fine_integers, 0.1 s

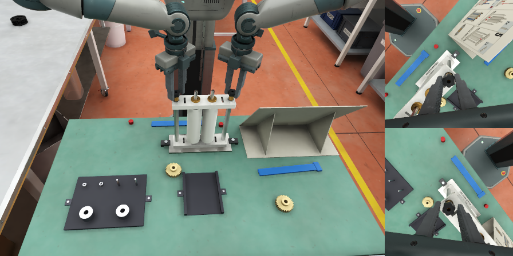R 446 -102 1049, -1 0 -100, -68 74 0, 40. L 446 97 1050, 0 0 -100, 62 79 -1, 28. Base. Camera 1111 -111 1602, -67 7 -74, 7 100 4
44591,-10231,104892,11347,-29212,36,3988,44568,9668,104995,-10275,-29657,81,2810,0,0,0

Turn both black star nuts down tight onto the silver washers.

44509,-10247,104910,11683,-29070,28,0,44510,9755,104927,-18915,-25120,40,12,-4,4,-2
